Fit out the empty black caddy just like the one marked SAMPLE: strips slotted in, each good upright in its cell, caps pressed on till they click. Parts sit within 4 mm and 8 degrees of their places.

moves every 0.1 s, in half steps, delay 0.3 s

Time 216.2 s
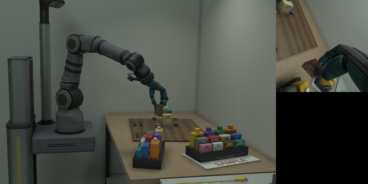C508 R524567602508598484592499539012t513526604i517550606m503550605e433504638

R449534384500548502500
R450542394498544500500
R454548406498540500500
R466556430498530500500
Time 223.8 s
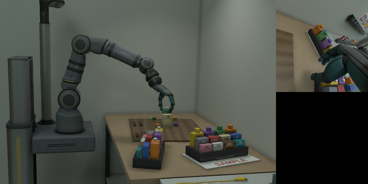C508 R536574625503600501572498430035t513515605i517563606m503563605e439505646

R518510637508538487500
R513516635508538487500
R509520634508540485500
R504528629506540485500
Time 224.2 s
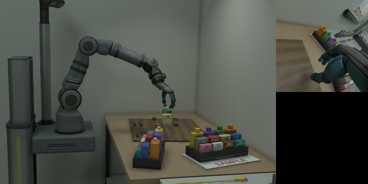C508 R540574649510599505555498417035t513515605i517563606m503563605e445508653

R503536621506538487500
R500544599505532489500
R500550571505524491500
R500544542503514493500
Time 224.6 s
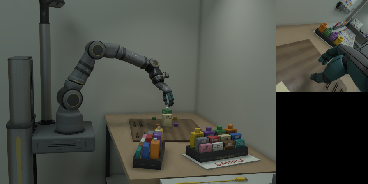C508 R542578672520598505534498406035t513515605i517563606m503563605e452514663

R501528518
R501512504500502498500
hold
hold
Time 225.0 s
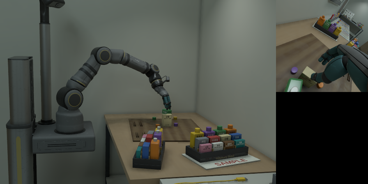C508 R542586684525597504521498402035t513515605i517563606m503563605e457520670

hold
hold
hold
R500498498
R499498496
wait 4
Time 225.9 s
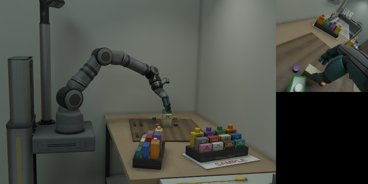C508 R542587684526597504521498402035t513515605i517563606m503563605e456520670

R500518500500502500500
R500534498
R500540498502502502500
R502532498
R502524498
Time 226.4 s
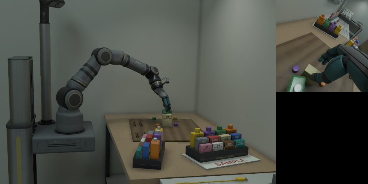C508 R542588684526597503520498402035t513515605i517563606m503563605e457520671

R500522500500500500500
R500516500
hold
hold
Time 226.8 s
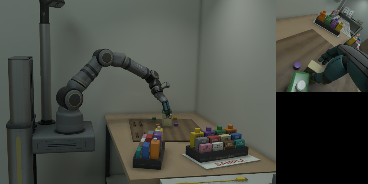C508 R542594684525597504520499402035t513515605i517563606m503563605e458522671

hold
Rt500505499i500495499m500498500
Rt500507499i500493499m500495500
Rt500506500i500494500
Ri500496500m500495500
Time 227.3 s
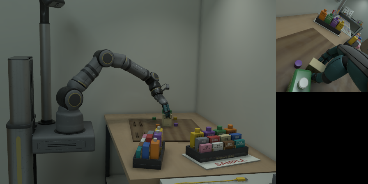C508 R542595684525597504520499402035t513515605i517563606m503563605e458522672

Rt500503500i500496500m500495500
Rt500504500i500499500
Rt500499500m500495500
Rt500503499i500498499m500500499
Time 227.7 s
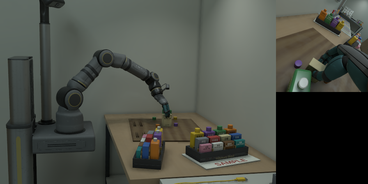C508 R542595684525597504520499402023t513521605i517557605m504558605e458522672

Rt500508498i500494499m500499499
Rt500510498
R500496498i500495499m500498499
R499484496m500497499
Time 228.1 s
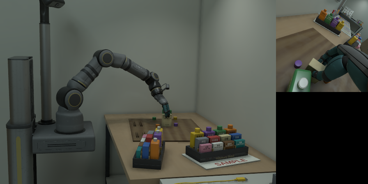C508 R542595684525597504520499402022t513521605i517555605m503556605e458522672

R501468494i500494498
R503450481500494500500
R505438467500488500500
R506432441500480500500
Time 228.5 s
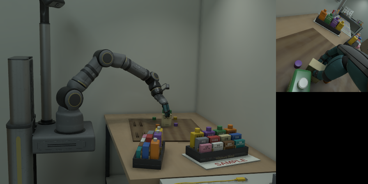C508 R541594684525597504520499402020t513523604i518555605m503556605e458521671

R506434416500474500500
R507440394500468500500
R505446380500464500500
R502454372500462500500
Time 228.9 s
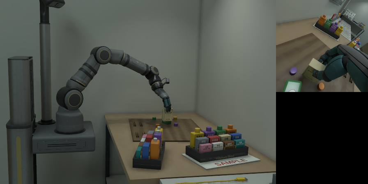C508 R542584678525597506527499404020t513523605i518554605m503556605e453515665

R499462369500464500500
R495468369500466500500
R493472368500466500500
R487474368500466500500
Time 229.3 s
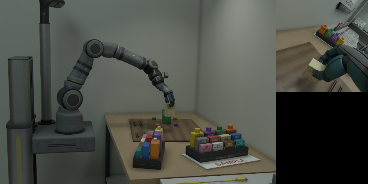C508 R543575658523597511547499412020t513523605i518554605m503556605e444508653

R483476369500468500500
R479478370498468500500
R475480370498468500500
R471482369498468500500t502508498
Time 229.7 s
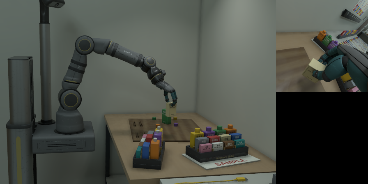C508 R542571639521597515562499421020t513523605i518554605m503556605e438505647

R465484372500468500500
R462484374500468500500
R458484375500466500500
R452486378500466500500
